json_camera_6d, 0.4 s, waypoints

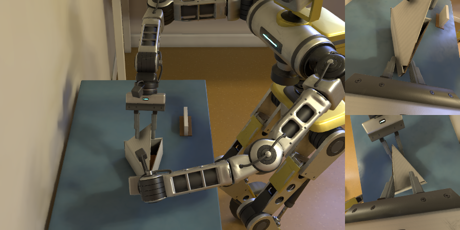R -79 57 1445, -3 99 14, -100 -3 1, 35. L -70 188 1423, -10 4 99, 99 -8 10, 34. Base. Camera 1835, 0 -77 -63
{"right": {"position": [-0.079, 0.057, 1.445], "rotation": [-0.017, 0.140, -0.990, -0.999, -0.033, 0.013], "gripper": 0.035}, "left": {"position": [-0.070, 0.188, 1.423], "rotation": [-0.080, -0.996, 0.031, 0.992, -0.076, 0.104], "gripper": 0.034}, "base": [0.000, 0.000, 0.000]}

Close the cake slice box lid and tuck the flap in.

{"right": {"position": [-0.069, 0.065, 1.457], "rotation": [0.068, 0.018, -0.998, -0.979, -0.192, -0.070], "gripper": 0.034}, "left": {"position": [-0.070, 0.191, 1.425], "rotation": [-0.082, -0.996, 0.040, 0.992, -0.078, 0.101], "gripper": 0.029}, "base": [0.000, 0.000, 0.000]}
